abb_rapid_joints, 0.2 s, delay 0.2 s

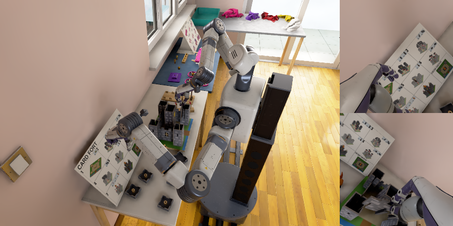R joints 139 9 -98 127 91 -73 109, 346 67 277, 4 1 -100, 98 19 4, 0, tips 14 38 125, 24 50 126, 6 54 125, -10 43 56, -22 42 51. L joints 95 91 -67 105 93 -80 7, 463 480 296, 0 0 -100, -99 13 0, 74, tips 15 -3 124, 24 -91 126, 7 -91 125, -10 -40 66, -21 -39 59. Torso joints 558. Base. Camera -45 977 1060, 35 -67 -65, -90 -44 -2
T_ROB_R: MoveAbsJ [138.7,9.4,-98.0,127.0,90.6,-72.9,108.8], vmax, fine, tool0;
T_ROB_R: g_MoveTo 0.0;
T_ROB_R: Set_thumb [14.1,37.9,124.9];
T_ROB_R: Set_index [23.5,50.4,125.6];
T_ROB_R: Set_middle [6.3,54.3,125.1];
T_ROB_R: Set_ring [-10.0,42.9,55.9];
T_ROB_R: Set_little [-22.0,41.6,51.1];
T_ROB_L: MoveAbsJ [94.8,91.2,-67.3,105.0,92.6,-79.7,7.1], vmax, fine, tool0;
T_ROB_L: g_MoveTo 73.7;
T_ROB_L: Set_thumb [15.0,-2.6,124.2];
T_ROB_L: Set_index [23.5,-91.3,125.5];
T_ROB_L: Set_middle [6.6,-91.3,125.4];
T_ROB_L: Set_ring [-9.7,-39.7,66.1];
T_ROB_L: Set_little [-21.4,-38.7,59.2];
Set_torso [557.9];
Set_base [0.0,0.0,0.0];

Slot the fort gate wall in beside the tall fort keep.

T_ROB_R: MoveAbsJ [137.9,8.6,-99.1,127.8,88.8,-72.2,110.7], vmax, fine, tool0;
T_ROB_R: Set_thumb [16.7,51.6,121.2];
T_ROB_R: Set_index [23.5,49.4,124.6];
T_ROB_R: Set_middle [5.7,49.9,123.1];
T_ROB_R: Set_ring [-10.3,42.3,56.2];
T_ROB_R: Set_little [-21.3,40.7,51.8];
T_ROB_L: MoveAbsJ [94.8,91.3,-67.4,105.1,92.7,-79.6,7.1], vmax, fine, tool0;
T_ROB_L: g_MoveTo 73.6;
T_ROB_L: Set_thumb [15.1,-2.3,124.2];
T_ROB_L: Set_index [23.5,-91.5,125.5];
T_ROB_L: Set_middle [6.6,-91.5,125.5];
T_ROB_L: Set_ring [-9.7,-39.7,66.2];
T_ROB_L: Set_little [-21.3,-38.8,59.1];
Set_base [0.0,-0.1,0.0];
